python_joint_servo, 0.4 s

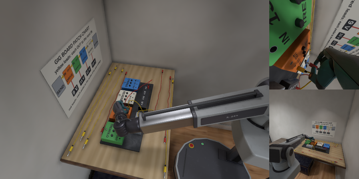R joints -22 74 218 -74 -82 30, 737 50 120, -22 -89 -39, 97 -25 1, 0, tips 18 38 103, 19 59 104, 7 32 71, -8 29 64, -17 30 57. Torso joints 695. Base. Camera 468 597 902, 24 -65 -72, -94 -34 -1
arm.servo_j([-0.382, 1.291, 0.218, -1.284, -1.432, 0.516])
arm.gripper.move(0.000)
arm.move_thumb(0.018, 0.038, 0.103)
arm.move_index(0.019, 0.059, 0.104)
arm.move_middle(0.007, 0.032, 0.071)
arm.move_ring(-0.008, 0.029, 0.064)
arm.move_little(-0.017, 0.030, 0.057)
torso.move(0.695)
base.move(0.000, 0.000, 0.000)

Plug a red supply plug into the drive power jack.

arm.servo_j([-0.404, 1.257, 0.212, -1.283, -1.439, 0.518])
arm.move_thumb(0.019, 0.043, 0.101)
arm.move_index(0.020, 0.055, 0.102)
arm.move_middle(0.007, 0.033, 0.071)
arm.move_ring(-0.008, 0.028, 0.063)
arm.move_little(-0.017, 0.031, 0.058)
